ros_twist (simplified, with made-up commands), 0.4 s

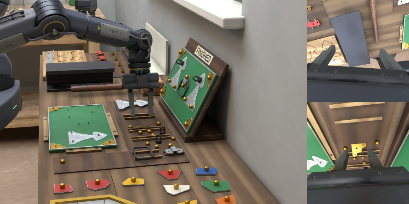R 590 68 48, 9 -28 -96, 94 33 -1, 46. L 330 450 228, 0 0 -100, 0 -100 0, 110. Base. Camera 809 -1399 590, -12 94 -32, 99 13 1

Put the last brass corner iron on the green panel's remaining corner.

right_twist: {linear: {x: 0.008, y: -0.006, z: -0.027}, angular: {x: 0.01, y: -0.01, z: 0.00}}
right_gripper: {position: 0.046}
left_twist: {linear: {x: 0.000, y: 0.000, z: 0.000}, angular: {x: 0.00, y: 0.00, z: 0.00}}
left_gripper: {position: 0.110}
cmd_vel: {linear: {x: 0.000, y: 0.000}, angular: {z: 0.000}}
